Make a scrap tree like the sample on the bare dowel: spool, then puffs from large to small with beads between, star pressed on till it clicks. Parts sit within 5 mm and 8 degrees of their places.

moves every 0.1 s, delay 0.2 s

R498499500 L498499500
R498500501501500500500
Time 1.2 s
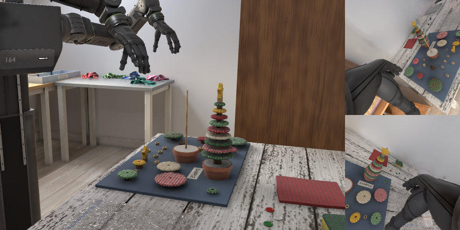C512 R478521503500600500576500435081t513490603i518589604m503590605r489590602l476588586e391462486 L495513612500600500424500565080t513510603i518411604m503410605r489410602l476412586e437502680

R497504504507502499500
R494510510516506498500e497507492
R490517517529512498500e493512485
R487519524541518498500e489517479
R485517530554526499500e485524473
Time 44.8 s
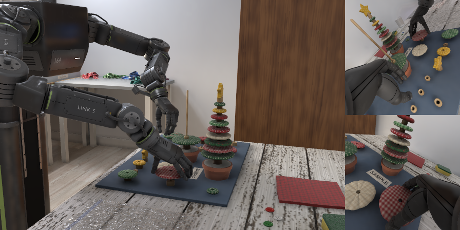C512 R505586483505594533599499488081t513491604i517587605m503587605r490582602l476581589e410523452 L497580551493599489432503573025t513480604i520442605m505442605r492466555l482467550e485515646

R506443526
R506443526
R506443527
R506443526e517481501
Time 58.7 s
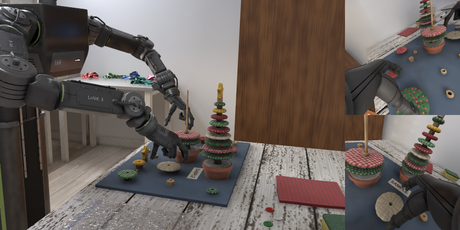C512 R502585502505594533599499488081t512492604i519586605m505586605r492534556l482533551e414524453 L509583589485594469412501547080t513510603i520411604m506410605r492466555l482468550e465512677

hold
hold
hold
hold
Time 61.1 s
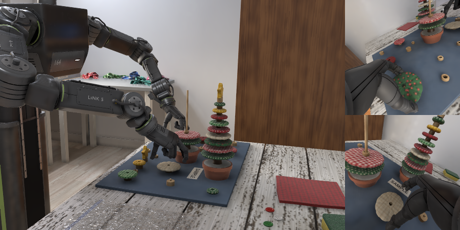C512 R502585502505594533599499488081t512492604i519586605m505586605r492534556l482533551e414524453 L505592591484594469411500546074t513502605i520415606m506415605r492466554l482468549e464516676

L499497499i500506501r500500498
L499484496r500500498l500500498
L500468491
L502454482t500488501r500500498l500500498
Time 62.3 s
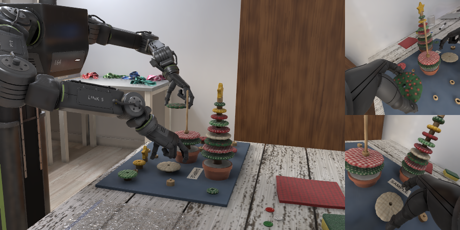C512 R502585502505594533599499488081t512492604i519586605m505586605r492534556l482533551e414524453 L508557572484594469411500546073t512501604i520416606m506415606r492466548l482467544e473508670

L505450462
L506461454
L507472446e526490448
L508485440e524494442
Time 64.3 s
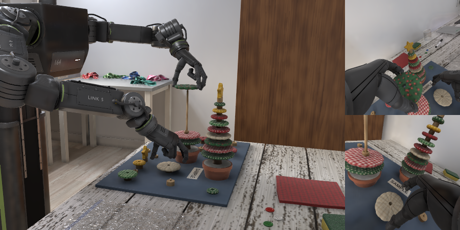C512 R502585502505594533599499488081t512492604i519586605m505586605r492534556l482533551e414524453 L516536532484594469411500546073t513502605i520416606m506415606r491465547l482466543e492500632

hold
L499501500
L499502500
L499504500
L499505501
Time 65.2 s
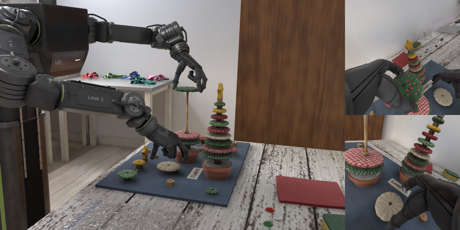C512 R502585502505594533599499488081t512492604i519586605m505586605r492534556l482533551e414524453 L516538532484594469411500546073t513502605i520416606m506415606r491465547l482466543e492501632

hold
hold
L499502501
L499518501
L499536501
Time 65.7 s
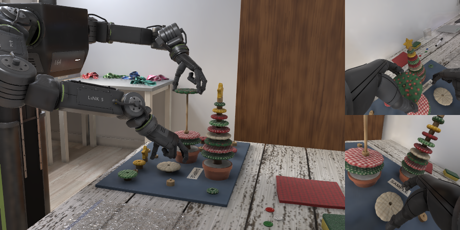C512 R502585502505594533599499488081t512492604i519586605m505586605r492534556l482533551e414524453 L516539532484594469411500546073t513502605i520416605m506415606r491465547l482466543e492502632

L499548501
L499552501e496525497
L499553501e495526496
L499551501e495524496
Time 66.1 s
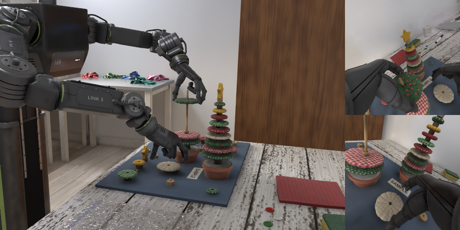C512 R502585502505594533599499488081t512492604i519586605m505586605r492534556l482533551e414524453 L516549532484594470411500546073t513501605i520416605m506415606r491465547l482466543e491508632

L498538501
L499523501
L499510501
L499504501t500492501i500505501m500504500r500499500
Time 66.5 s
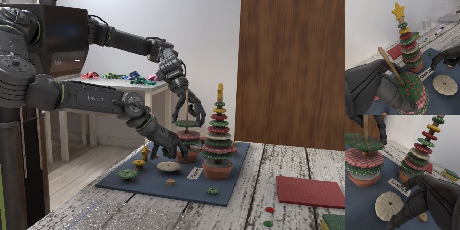C512 R502585502505594533599499488081t512492604i519586605m505586605r492534556l482533551e414524453 L516567532484594470411500546073t513501605i520416605m506415606r491465547l482466543e490516631

Lt500497500i500502500m500501500
L499501500t500501500i500499500m500499500r500501500
Li500499500m500499500r500501500
Lt500502500i500498500m500498500
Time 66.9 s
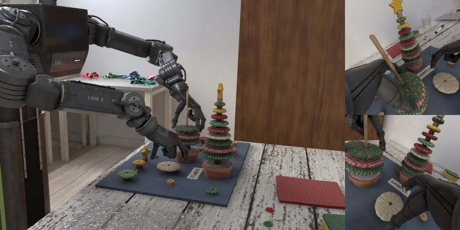C512 R502585502505594533599499488081t512492604i519586605m505586605r492534556l482533551e414524453 L516570532484594469411500546073t513502605i520416605m506415605r491465547l482466543e489517631

L499499501t500502500i500498499m500498500
Lt500506499i500497499m500498500r500500501l500500501
Lt500506499m500498500l500501503
Lt500505499r500501505
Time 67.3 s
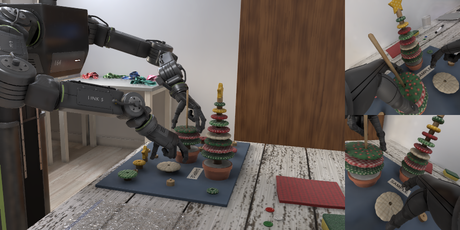C512 R502585502505594533599499488081t512492604i519586605m505586605r492534556l482533551e414524453 L516570532484594470411500546078t513504604i520413605m506412605r492465547l482466543e489517631

Lr500501504l501501505
hold
Lr500500502l500500503
Lr500500502
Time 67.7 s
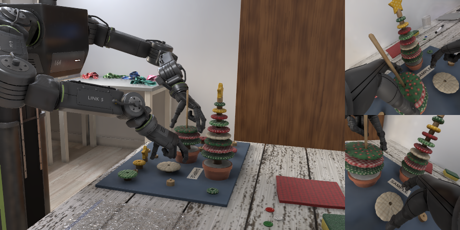C512 R502585502505594533599499488081t512492604i519586605m505586605r492534556l482533551e414524453 L516570532484594469411500546080t512510603i520411604m506411605r492466551l482467546e489517631

Ll500500501
Lr500500502
hold
Ll500500501
Lr500500501
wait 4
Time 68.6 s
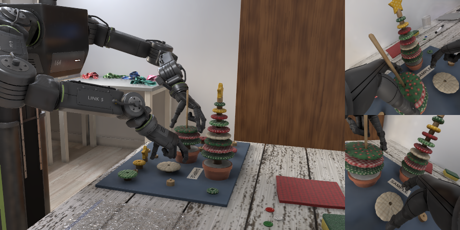C512 R502585502505594533599499488081t512492604i519586605m505586605r492534556l482533551e414524453 L516570532484594470411500546080t512511603i520411604m506411605r492466555l482467550e489517631

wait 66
L506491517
L509482532t500493501i500506501m500502500
L495477538502502498500t500487501i500512501m500508500
L474479533503504497500t500484501i500515501m500512500
L456485524505505496500t500487500i500512500m500512500e495492523
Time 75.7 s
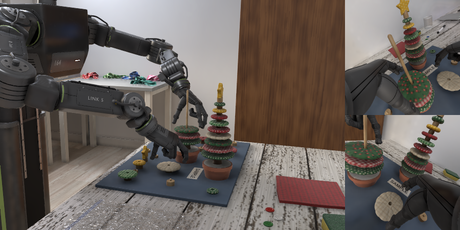C512 R502585502505594534599499488081t512492604i519586605m505586605r492534556l482533551e414524453 L518566539485594470411500546080t513507604i520414605m506412605r492466555l482467550e489516635

L448493516506505495500t500487500i500512500m500512500e497495513
L449509506507506495500t500486500i500512500m500512500
L455525497507507495500t500492500i500512500m500512500
L466539488506507495500t500495500i500505500m500512500
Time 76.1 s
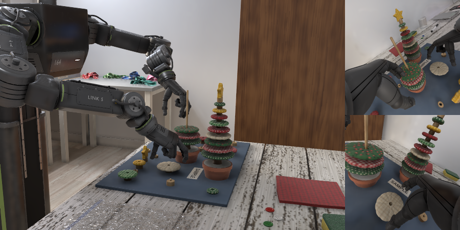C512 R502585502505594533599499488081t512492604i519586605m505586605r492534556l482533551e414524453 L503562547489596476414502550048t513490604i520431605m506427605r492466555l482467550e487513645

L476547483505506495500t500497500i500505500m500505500
L482551481505505496500m500506500e497528470
L486549482505505496500t500497500e496525470
L490534487t500497499i499502499m500504499
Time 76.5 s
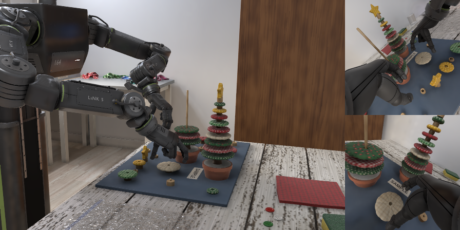C512 R502585502505594533599499488081t512492604i519586605m505586605r492534556l482533551e414524453 L492576543493598484418503557030t513482604i520440605m506439606r492466555l482467550e487520639

Lt500499500i499500500m500501500
Lt500499500
Li500499500
hold
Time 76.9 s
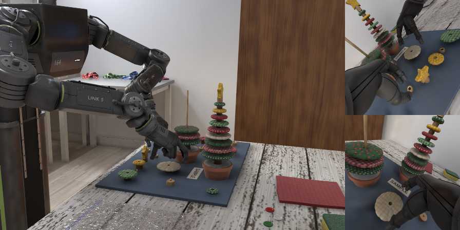C512 R502585502505594533599499488081t512492604i519586605m505586605r492534556l482533551e414524453 L490587538495599488420503560025t513480604i519442605m506442605r492466555l482467550e486527631

L500501501
L501508499
L503515498
L503517498
L503515498500500499500
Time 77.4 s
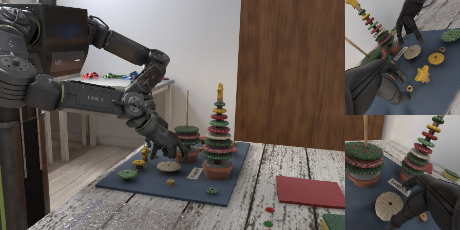C512 R502585502505594533599499488081t512492604i519586605m505586605r492534556l482533551e414524453 L490588538495599488420503560025t513480604i520442605m506442606r492466555l482467550e485527631

L501510499
L500506500t500498500i500502500m500504500
L500503501t500495500i500504500m500506500
hold
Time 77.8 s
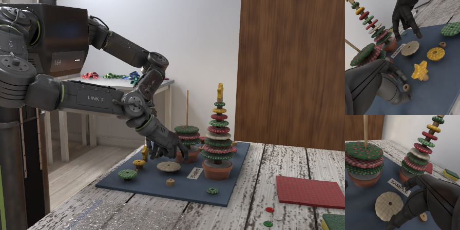C512 R502585502505594533599499488081t512492604i519586605m505586605r492534556l482533551e414524453 L491593537495599488420503560025t513480604i520442605m506442606r492466555l482467550e484530629

Lt500496500i500504500m500506499
Lt500496500i500504500m500506499
Lt500496500i500504500m500506500
Lt500496500i500504500m500505500
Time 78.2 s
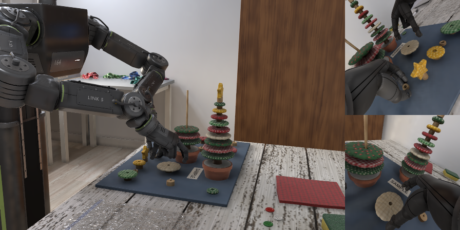C512 R502585502505594533599499488081t512492604i519586605m505586605r492534556l482533551e414524453 L491594537495599488420504560016t513475604i520446605m506448605r492466555l482467550e484531629

Lt500501500i500504500m500505500
Lt500496499i500501500m499501499
Lt500494498i500501499m499501498r500500498l501500498
L499498501t501491498i500501499m499502499
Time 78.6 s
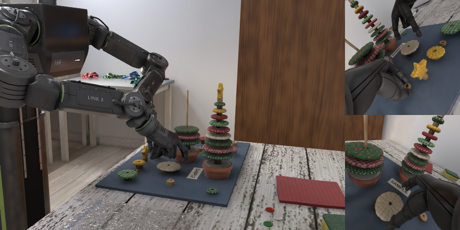C512 R502585502505594533599499488081t512492604i519586605m505586605r492534556l482533551e414524453 L491594537496599488420504560010t513473605i520449605m506453606r492466555l482467550e484531629

L497487503i500503499r500500497
L494474505t501496499i499504499l500500498e506486505
L492461507i499505499r500499498e509479507
L492454507
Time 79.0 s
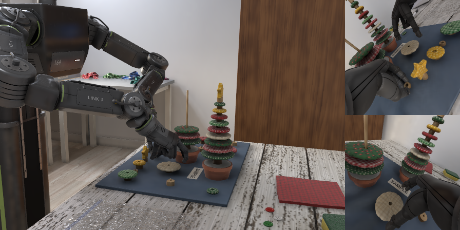C512 R502585502505594533599499488081t512492604i519586605m505586605r492534556l482533551e414524453 L491593537495599488420503560007t513470604i520448605m505454605r492466553l482467548e484530630

L496446505r500499499l500499499
L501441502t501495499r500499499
L510439498e512464501
L518440495l500500499
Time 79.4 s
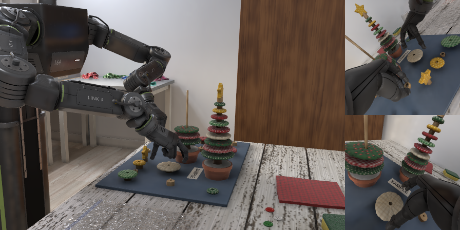C512 R502585502505594533599499488081t512492604i519586605m505586605r492534556l482533551e414524453 L489578539496599488420504560007t513471604i520449606m505455605r492466552l482467547e487523633

L524441493r500500499
L526442492
L527442492
L528444492e505466495
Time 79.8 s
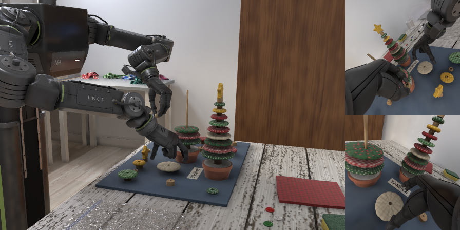C512 R502585502505594533599499488081t512492604i519586605m505586605r492534556l482533551e414524453 L494557538496599488420504560006t513471604i520449606m505455605r492465551l482466546e491511633

L535452491
L541464491
L538483492
L530500494
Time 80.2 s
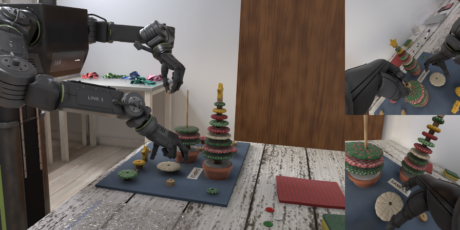C512 R502585502505594533599499488081t512492604i519586605m505586605r492534556l482533551e414524453 L505538535495599488420503560006t513471604i520448606m505455605r492465550l482466545e493499631

L518506497
hold
hold
hold
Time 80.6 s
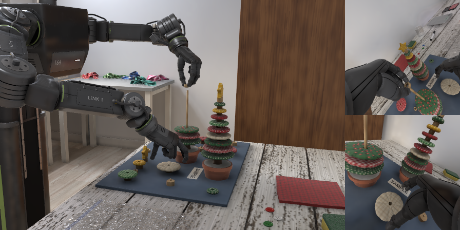C512 R502585502505594533599499488081t512492604i519586605m505586605r492534556l482533551e414524453 L517535533495599488420503560006t513471604i520448606m505455605r492465550l482466545e493498628

hold
L498500502
L498501503
L498503503
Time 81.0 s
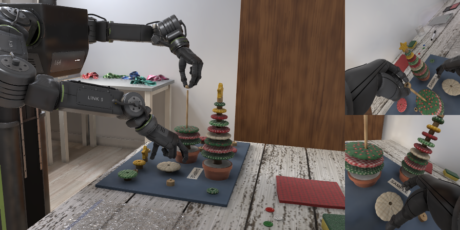C512 R502585502505594533599499488081t512492604i519586605m505586605r492534556l482533551e414524453 L517535533495599488420503560006t513471604i520448606m505455605r492465550l482466545e493498628

L499505502
L499506501
L499506501
L499506501
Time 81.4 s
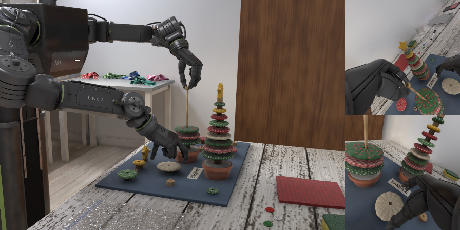C512 R502585502505594533599499488081t512492604i519586605m505586605r492534556l482533551e414524453 L517536533495599488420503560006t513471604i520448606m505455605r492465550l482466545e493499629

L499504501
L499502501
hold
hold
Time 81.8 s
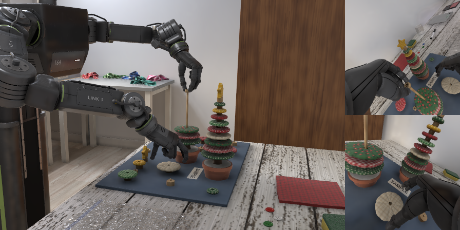C512 R502585502505594533599499488081t512492604i519586605m505586605r492534556l482533551e414524453 L517538533495599488420504560006t513471604i520448606m505455605r492465550l482466545e493500629

R499507506 L500514502494500504500
R500515511 L501530503489500508500t501492498i498507498
R500519513 L501542504488500510500r500499498l500499499e494529516
R501516511 L501547503489500508500t501491497i498508497m500502499l500499498
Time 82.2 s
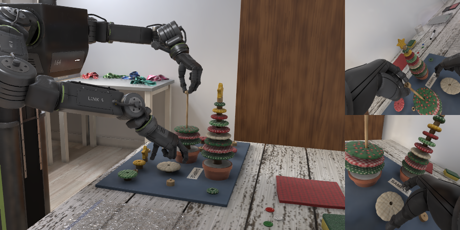C512 R502586503505594534599499488081t512492604i519586605m505586605r492534556l482533551e414525453 L517541533493599485420504560006t513471604i520448606m505455605r492465550l482466545e493501629

R499510507 L500550502493500505500
R499506503500500500500t500502501i500496501m500498500 L499551501r499499498
Rt500504501i500493501m500496500 L499539501l500500499
R499502501t500504500m500496500 L498525501
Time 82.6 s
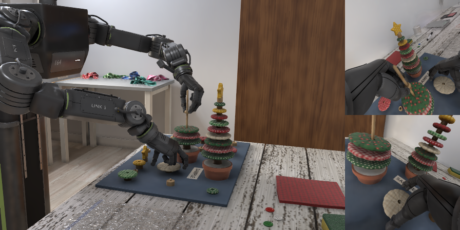C512 R502591506505594533599499488081t512492604i519586605m505586605r492534556l482533551e415529456 L517558534484595473420503560005t512471604i519449605m505456604r492464548l482465544e490512634

Rt500504500m500495500 L498511501
Rt500503500i500497500m500495500 Lt501493498i499506498m500501500
Rt500504500m500495500 L499501500t500498500i500502500m500501500
Rt500504500i500497500m500495500 L499501500t500501500i500499500m500499500
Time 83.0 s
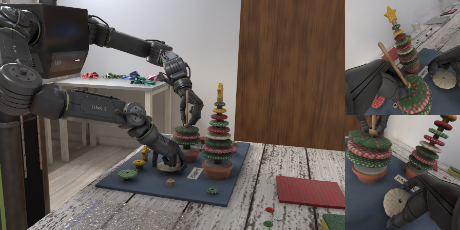C512 R502592506504594534599500488070t513498605i519579606m505581605r492534556l482533551e415529456 L517567534484595473420504560005t512470604i519449605m505456604r491464547l481465543e489518633

Rt500501500i500501500m500499500 Lt500502500
Rt500505501i500499500m500497500r500500498l500500498 Lt500502500i500498500m500497500
Rt500509501i500497500m500496500l501500498 Lt500502500i500498500m500496501
Ri500497500r500500497 Lt500506500i500495500m500491501r500500501l500500501
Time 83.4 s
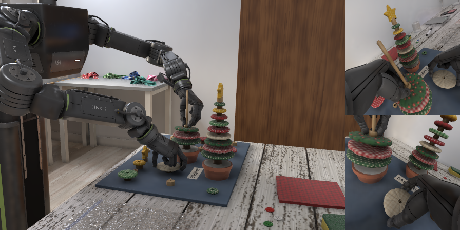C512 R502592506504594534599500488068t513498604i519579606m505579605r492534556l482533550e415529456 L517567534484595473420504560008t512472604i520447605m505455604r491464547l481465543e489518633

Ri500497501m500495500l501500498 Lt501508500i500494500m500485501
Ri500496501m500494500r500500498 Li500496500m500484500r500501504l501502504
Rr500500498l500500498 Lt501505500m501487500r500502506l501501503
R500494501i500496500r500500498l500500498 L502497506t500503500m501491500r500501504l501501505
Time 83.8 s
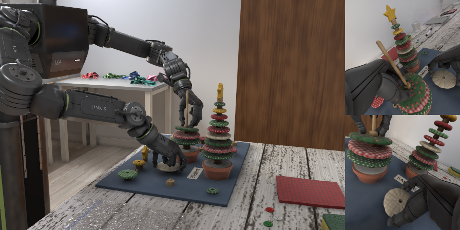C512 R502592506504594534599500488066t513500605i520578606m505579605r492534553l483533548e415529456 L517567534484595473420504560022t512478604i520442606m505445605r491464548l481465544e489518633

R500479502500499500500 L512488521
R500462503500498500500t500509501r500500498l500500498 L516482536501499500500t500499500i500501500m500501501r500501503l500501503e499482528
R501448505500497500500 L501489546503496498500m500503501
R502440506500496500500 L480504547506494496500t500498500m500504500
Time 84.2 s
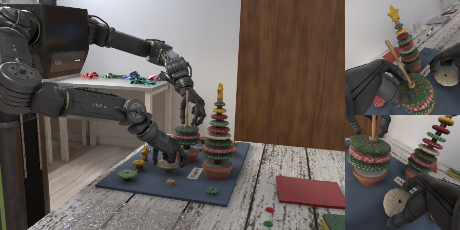C512 R503588506504594534599500489066t513500605i520578606m505579606r492533551l482533546e415528456 L519565537484595473420504560031t513482604i520441606m506434605r491465553l482467549e489517635

R502436507500495500500r500501498l500501498e508471492 L466521543508492495500m500505500
R502435506500494500500e509469493 L463533539508492495500t500499500i500501500m500501500l501500500
R503435506500494501500 L462540535508492495500t500494499i500503499m500502499r500500499l501500499
R503435507500494501500 L464543531507492496500t500500501i500499500m500502500r501500500l501500500
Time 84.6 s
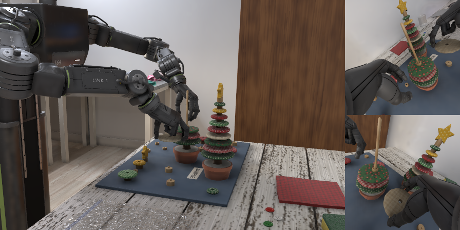C512 R503568508503594534600499493066t513500605i520578606m505579606r492534549l482534544e416520452 L513567553491597479416504554026t513480604i520442606m506439605r491466555l482467550e485515648

R503434507500495500500r499501499l500501500 L469542519506494497500t500501500i500499500m500503500
R504438511500495500500 L477538508504496498500r500500501
R510450521500494500500 L486525501
R517466533
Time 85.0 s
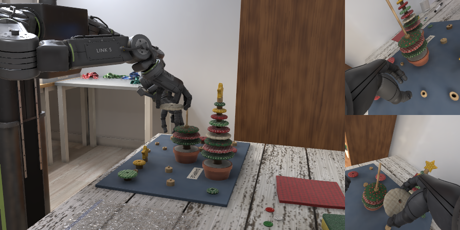C512 R505545511501594533600499500066t513500605i520578606m505579606r492535547l482535543e419510451 L502582563497599486412503547024t513479605i520442605m506441605r492466555l482468550e479523654

R524482545501497500500e542492525
R526495549
R522505542500499500500
R515509530
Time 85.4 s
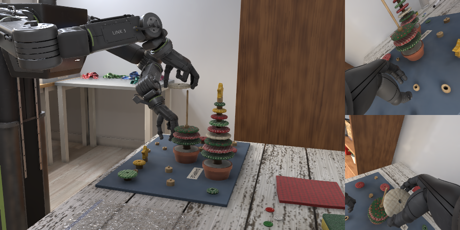C512 R511534522498594534600500505066t513500605i520578606m505579606r491535547l482535543e430505456 L500587562497599487411503546025t513480604i520442605m506442605r492466556l482467550e478527653

R507508516
L498499499
hold
hold
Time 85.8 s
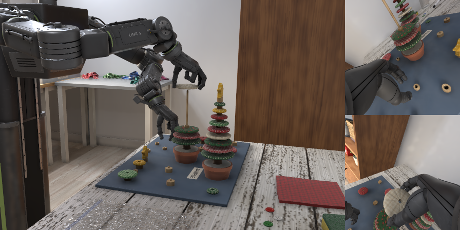C512 R516536533498594533600500506066t513500605i520578606m505579606r491535547l482535543e439505464 L500587563497599487411503546025t513480604i520442605m506442605r492466556l482467550e478527653

hold
hold
hold
R499499499
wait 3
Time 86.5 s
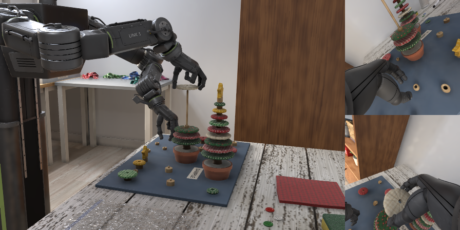C512 R516536533498594534600500506066t513500605i520578606m505579606r491535547l482535543e439506464 L499587562497599487411503546025t513480604i520442605m506442605r492466556l482467550e478527653

hold
R499500499
R499501499
R499503499
R499505500
R499506500
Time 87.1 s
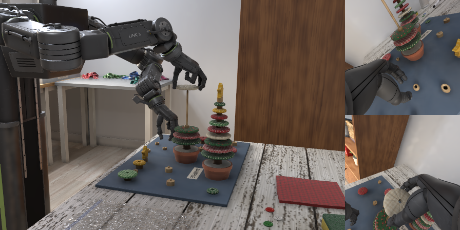C512 R516537532498594534600500506066t513500605i520578606m505579606r491535547l482535543e439506464 L499587562497599487411503546025t513480604i520442605m506442605r492466556l482467550e478527653

R499506500
R499504500
hold
hold
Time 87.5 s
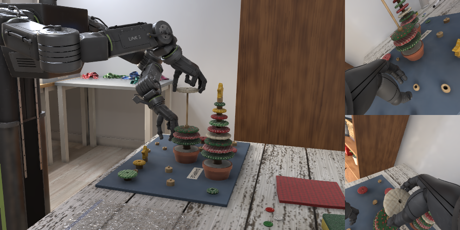C512 R516539532498594534600500506066t513500605i520578606m505579606r491535547l482535543e439507464 L499587562497599487411503546025t513480604i520442605m506442605r492466556l482467550e478527653

hold
R499515500t500508500r500501500 L497507496e502503493
R499531500t500507500i500497500m500496499 L495515491e502508488
R499543500t500506500i500498500 L494518490e501510487
R499545500m500497500r500500501l501500501 L495516491
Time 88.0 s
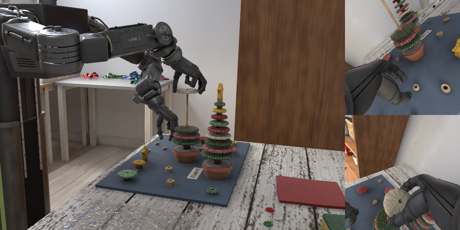C512 R516540532498594534600500506066t513500605i520578606m505579606r491535547l482535543e439508464 L499587562497599487411503546025t513480604i520442605m506442605r492466556l482467550e478527653

R499545500t500506501 L497511495
R498543500r500500501l500499501 L497506498t500498500i500503500m500502500
R498532500t500505501i500498500r500500501l500499501 L498503500t500496500i500505500m500505500
R498520500 Lt500496500i500505500
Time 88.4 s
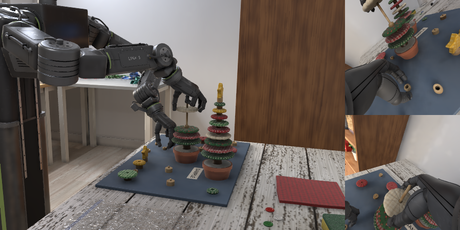C512 R516556532498594534600500506067t513499604i520578605m505579605r491536548l482535544e437515465 L498593559497599487411503546025t513480604i520442605m506442605r492466556l482467550e478531649

R499509500 L499501500t500496500i500505500m500505500
R499504500t500504500i500499500m500498500 Lt500497500i500505500m500505500
Rt500501500m500499500 Lt500497500i500505500m500505500
R499501500t500499500i500501500m500501500e501497500 Lt500496500i500506500m500505500
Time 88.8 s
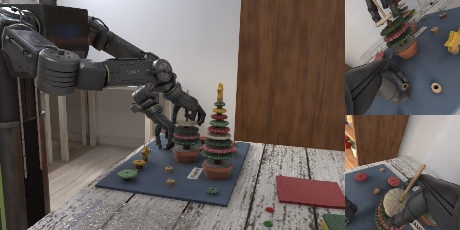C512 R516565532498594534600500506067t513499605i520578605m505579605r491536549l482534545e436520466 L498594559497599487411503546016t513476604i520447605m506447605r492466556l482467550e478531649

Rt500499500i500501500m500501500 Lt499500500i500506500m500506500
Rt500498500i500502500m500502500 Lt500498499i500502499m500502499
Rt500497500i500503500m500503500 Lt501494498i499501498m499503498r500500498l500499499
Rt500495500i500507500m500506500r500500501l500500501 Li499500499l500500498
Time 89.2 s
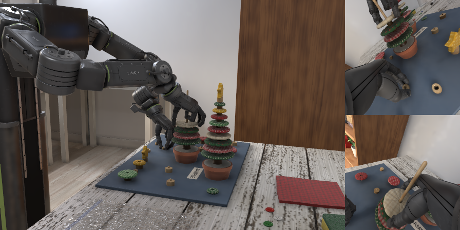C512 R516566532498594534600500506069t513498605i520579605m505580605r491536549l482534545e436519466 L498594559498599487411504546010t513474605i520453606m506450606r492466556l482467550e478531649

Ri500505500r500498503 Lt501493499i500502500m499504499r500500497
Ri500504500r500499504l500500501 Li500503500m500504499l500500498
R499498497r500499504l500500501 L499497501t500495499i500504499r500500498l500500498
R498491481r500500503l500500501 L500486500r500499498
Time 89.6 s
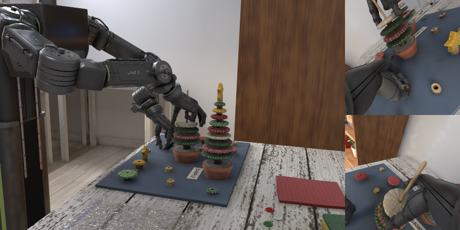C512 R516566532498594534600500506080t513493604i520586605m505585605r491535550l482534545e436519466 L498594559497599487411504546009t513473604i520452606m505450605r492466554l482467548e478531649

R494485463t500503500i500497500m500497500r500500503l501499504 L502471497500502500500
R482490452500502500500t500506500i500495500m500495500 L505456491500505499500i499502499l500499499
R469501451500504500500i500495500 L508448486500508499500e516472494
R459511456500505500500t500504500i500495500m500495500 L509444483500509500500
